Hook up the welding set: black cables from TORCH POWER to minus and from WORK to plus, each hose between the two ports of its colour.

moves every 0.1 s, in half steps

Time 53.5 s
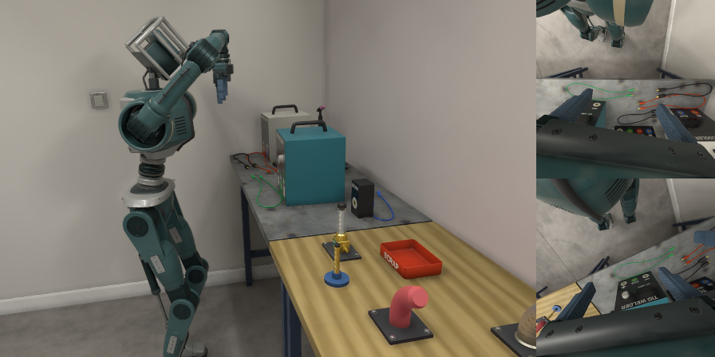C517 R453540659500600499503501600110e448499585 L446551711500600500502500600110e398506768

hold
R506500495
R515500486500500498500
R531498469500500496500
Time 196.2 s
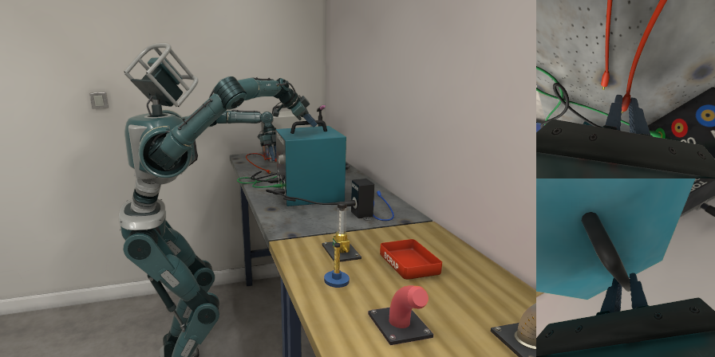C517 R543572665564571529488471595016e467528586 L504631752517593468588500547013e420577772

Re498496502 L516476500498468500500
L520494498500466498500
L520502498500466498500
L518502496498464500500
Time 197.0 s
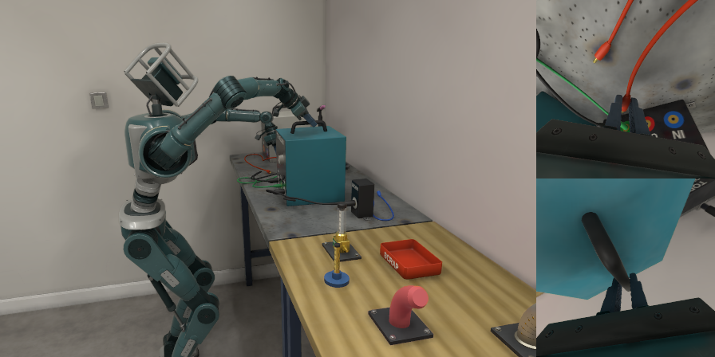C517 R543572665564571529488471595016e466528586 L513630751532593480553500585013e420573772

L518504496500466500500
L520502498500466498500
L518502498498464498500
L518504498498464500500
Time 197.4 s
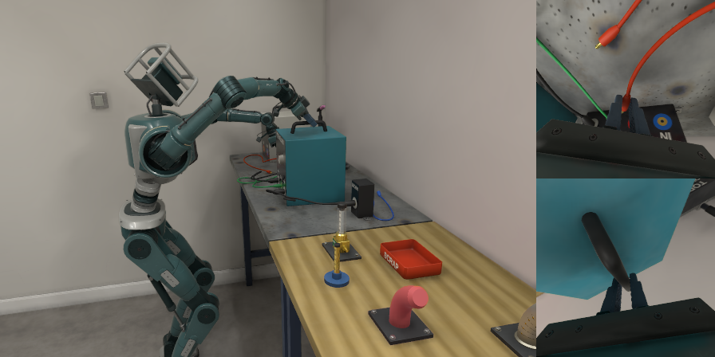C517 R543572665564571529488471595016e466528586 L517631750537592489529500596013e421573771

L516504498500464500500
L518502498500464498500
L518502498500464498500e515488488
L518504500500464500500
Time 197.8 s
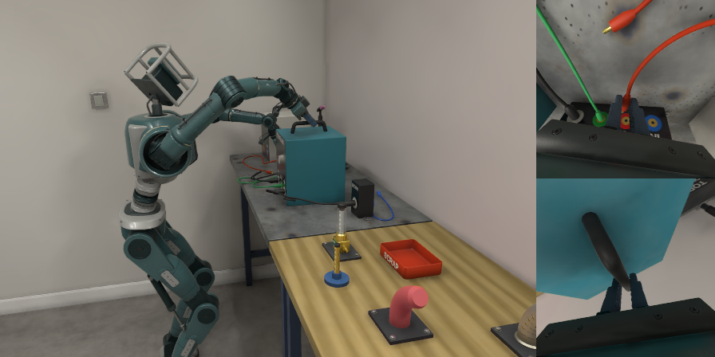C517 R543572665564571529488471595016e466528586 L521631750540592499502500600013e425571769

L522506500500464500500
L526510501500468500500
L533514505500478500500
L537518508500488498500
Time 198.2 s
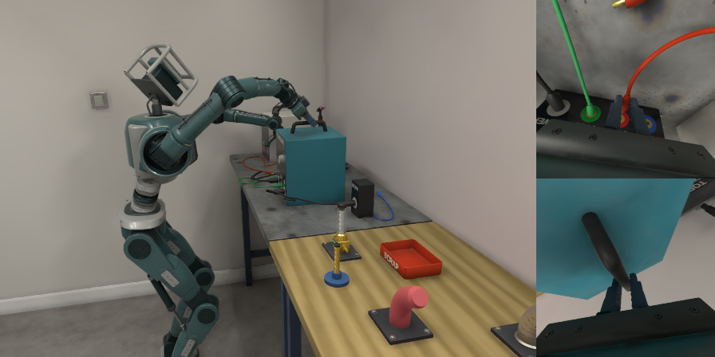C517 R543572665564571529488471595016e466528586 L527634750539592507482500598013e431571764

L531514507500494498500
L520508504
hold
L502502502
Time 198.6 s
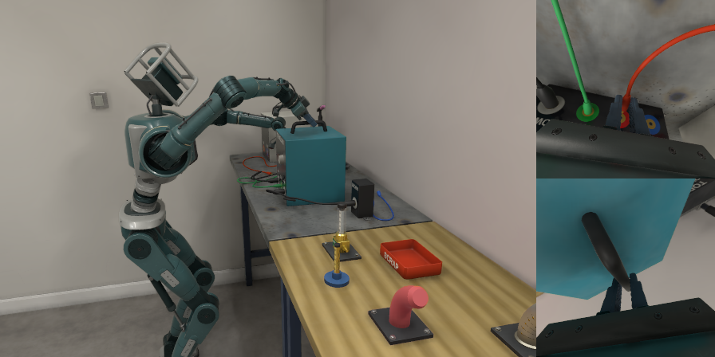C517 R543572665564571529488471595016e466528586 L531636751539592507481500598013e435573760

hold
hold
hold
L508498503
L519498504
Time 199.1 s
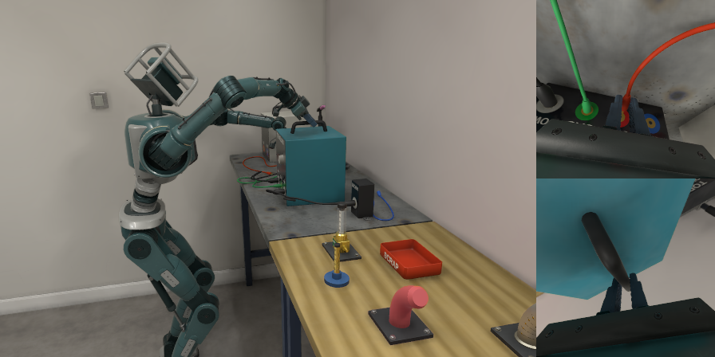C517 R543572665564571529488471595016e466528586 L532636751540592507481500598013e436574760

L522498504
L522500504
L519500504
L515500505502500498500
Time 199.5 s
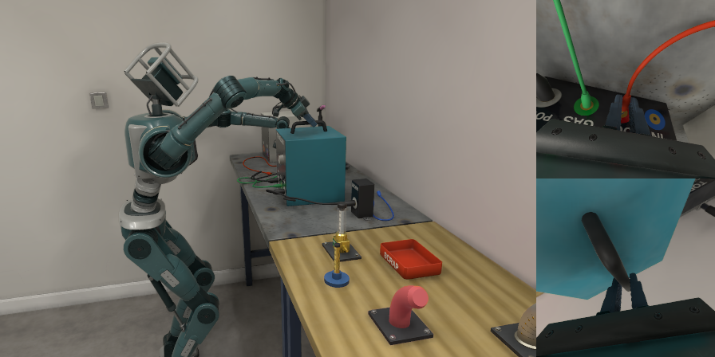C517 R543572665564571529488471595016e466528586 L536636752539592507481500598013e440575756

L517498504
L519498504
hold
hold
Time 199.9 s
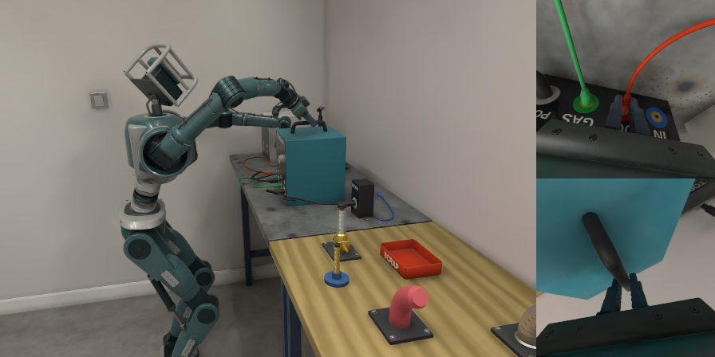C517 R543572665564571529488471595016e467528586 L538636752539592508481500598013e442576754

hold
L521498506501500494500
L533498507
L539498510501500492500
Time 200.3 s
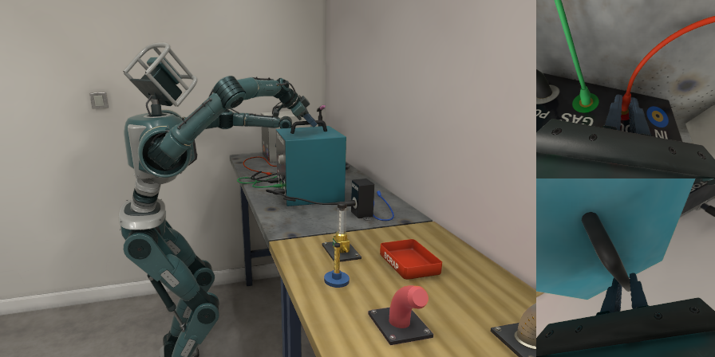C517 R543572665564571529488472595016e467528587 L539636752538592507481500598014e443576752

L545496510503500488500
L539496510
hold
hold
L527496507
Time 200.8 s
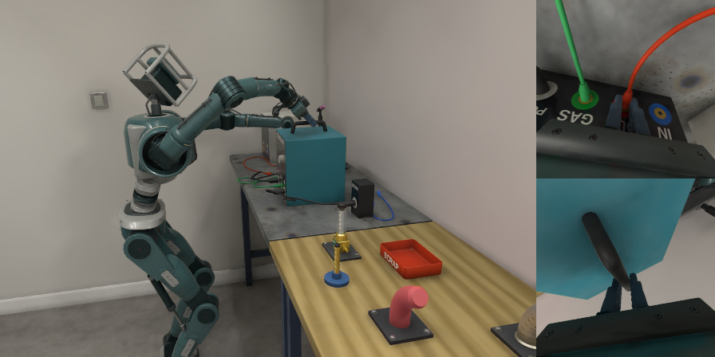C517 R543572665564571529488472595016e467528587 L541636753538592508481499598013e445577748

L515496505501498490500
L502496502499498494500e485488516
L494496499e486484520
L488498497500500498500
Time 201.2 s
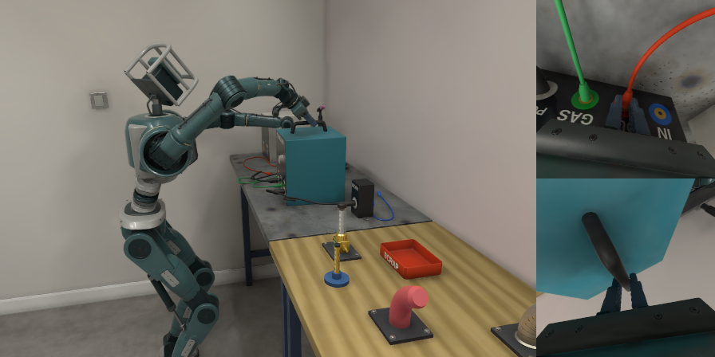C517 R543572665564571529488471595016e466527586 L541636753539592508481500598013e444576751

L487498495
hold
hold
L500498500500500500500
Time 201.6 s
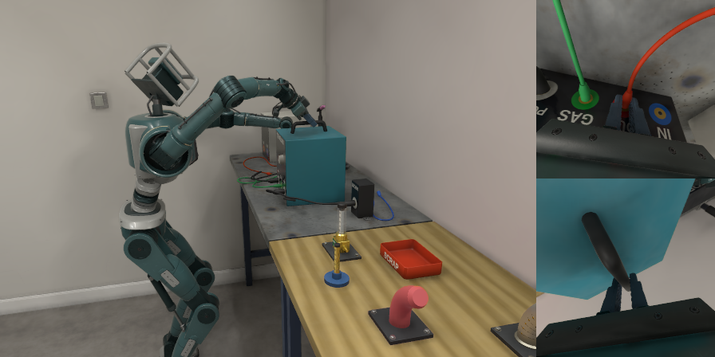C517 R543572665564571529488471595016e466527586 L541636753541591508481500598013e443575752

L512496503500500498500
L523496506500500496500
L531496507
L533496509
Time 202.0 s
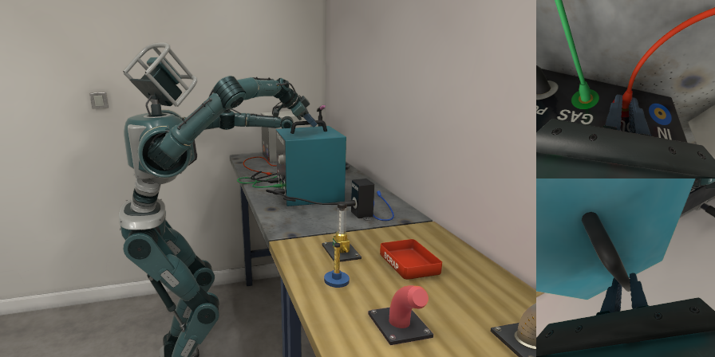C517 R543572665564571529488472595016e467528587 L541636753538592507481500598013e445577748

L533496509503498488500
R504504502 L504504502500500500500 B500500500
hold
hold
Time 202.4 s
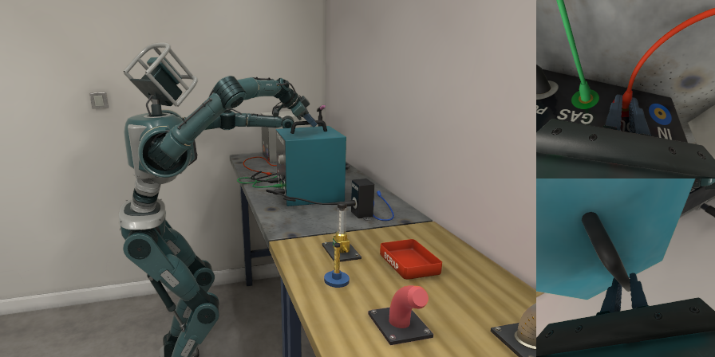C517 R543572665564571529488471595016e467528586 L541636753537593507481500598013e446577748

hold
R506504501
L504504502500500498500
L500504500502500496500
L494502499501500494500
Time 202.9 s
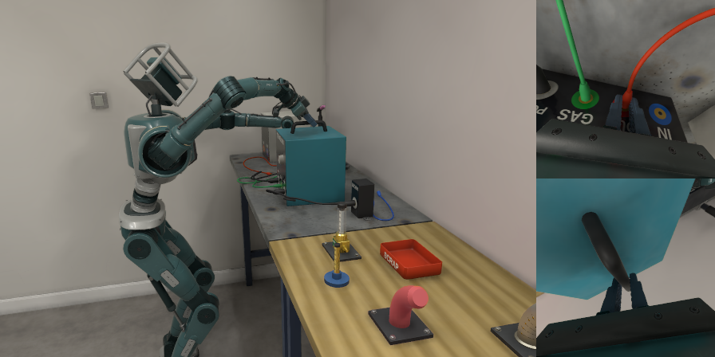C517 R543572665564571529488471595016e467528586 L541636753539592507481500598013e445577749

L492502499
L490502497
hold
hold
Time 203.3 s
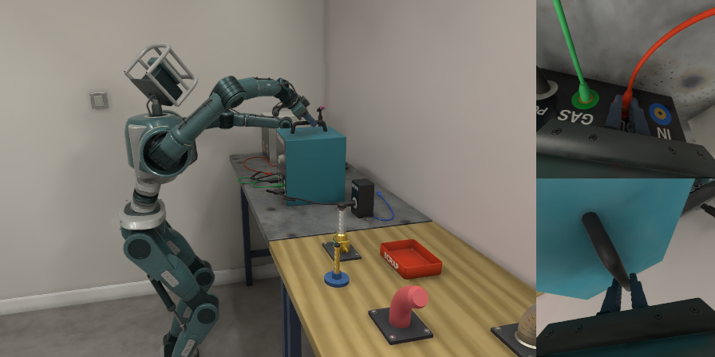C517 R543572665564571529488471595016e467528586 L541636753541591508481500598013e443576752

hold
L492502499498500504511
L494502499
L494500499
L496502500500500500500
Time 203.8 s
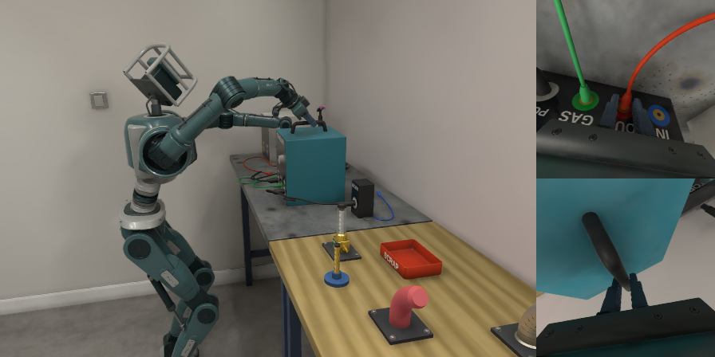C517 R543572665564571529488471595016e467528586 L540636752540591507481500598024e443576752

hold
hold
L500504500
L500506500500500500476
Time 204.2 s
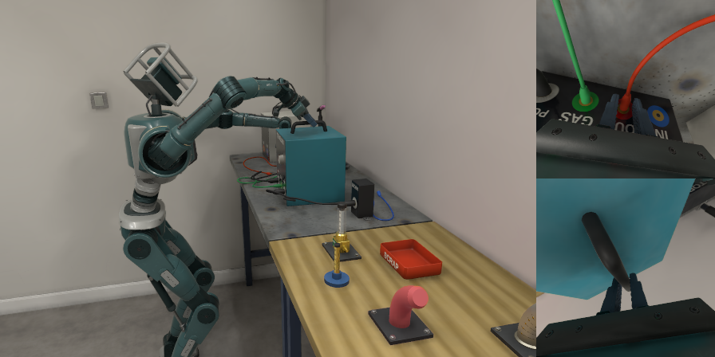C517 R543572665564571529488471595016e467528586 L539636752540591507481500598024e442576752

hold
hold
hold
hold
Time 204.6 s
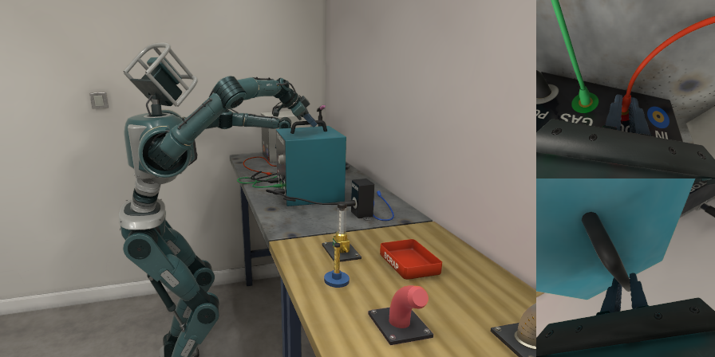C517 R543572665564571529488471595016e467528586 L539637752541591508481500598013e442576753

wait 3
L502504502
hold
hold
L512504503
L520504504500500498500
L527504507501500494500
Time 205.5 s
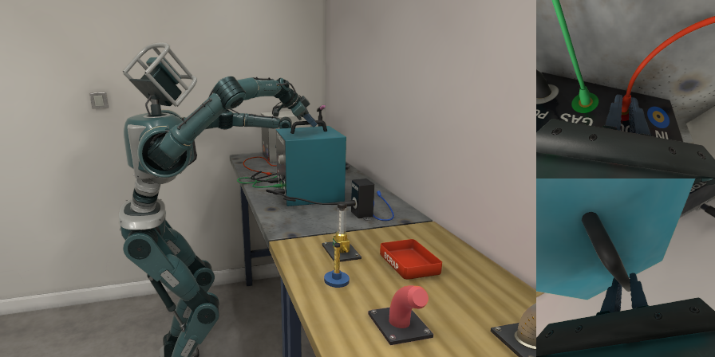C517 R543572665564571529488471595016e467528587 L539637752539592507481500598013e443577751

R504504504 L533504509
L533504509
hold
hold
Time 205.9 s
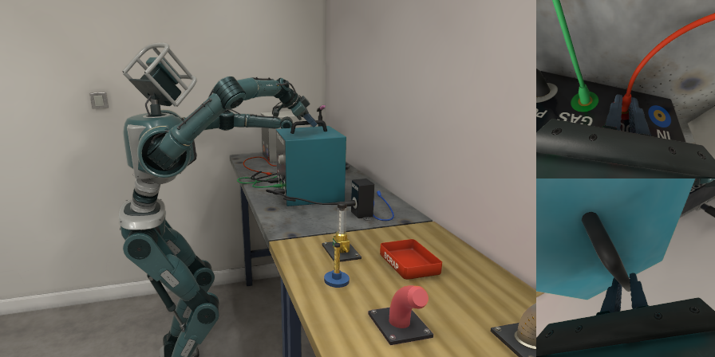C517 R543572665564571529488471595016e467528587 L540637753539592507482500598013e445577749

hold
L519504506501498492500
L510504503501498494500
L504504502
